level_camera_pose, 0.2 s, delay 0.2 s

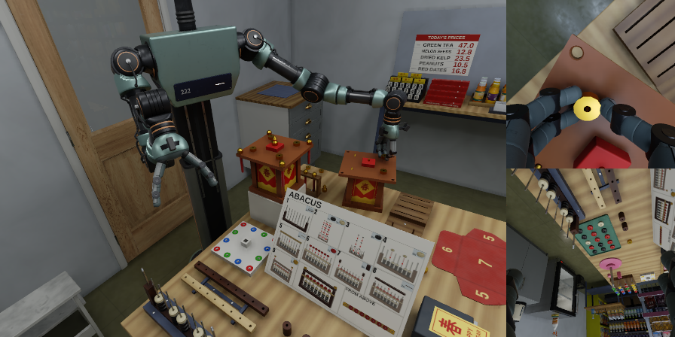R -204 397 577, 28 83 -49, 87 0 50, 126, tips 0 -75 146, 12 74 147, -12 74 147. L 504 598 1024, 0 100 0, 13 0 -99, 15, tips 0 16 145, 12 -16 146, -12 -17 146. Base. Camera 795, -4 52 86, 100 8 0
R449599394528583451587500550126t500500500i500500500m500500500 L626650506500600500513500401015t500500500i500500500m500500500 B500500500

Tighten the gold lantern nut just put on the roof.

L625650506500600500429500430000t500492497i500506498m500506498
